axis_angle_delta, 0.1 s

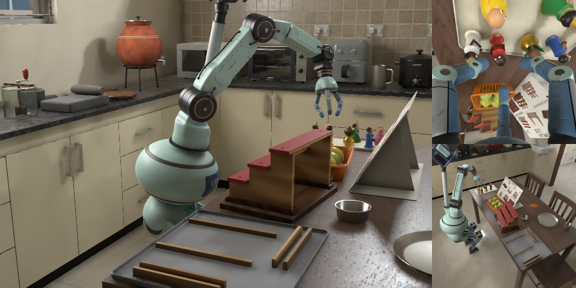R 429 317 885, 21 -33 -92, 91 -29 31, 52, tips 0 -34 146, 29 17 147, -29 17 147. Base. Camera 709 -1805 1261, -34 91 -24, 94 34 -1

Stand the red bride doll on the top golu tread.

position: -0.3 -0.8 0.1; rotation: -0.16 0.22 0.96 15.6; gripper: 5.1; thumb: 0.0 0.0 0.0; index: 0.0 0.0 -0.1; middle: 0.1 0.0 -0.1
base: 0.0 0.0 0.0
